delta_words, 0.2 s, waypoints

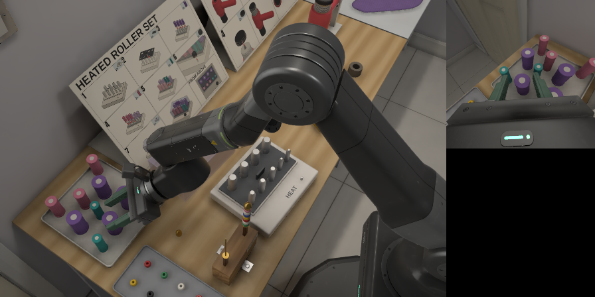R -253 856 397, -79 58 -18, -22 0 98, 48. Base. Camera 943, 0 83 56, 100 0 0

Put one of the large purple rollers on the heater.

R left 7 down 16 near 1 tipaway 0 B500500500
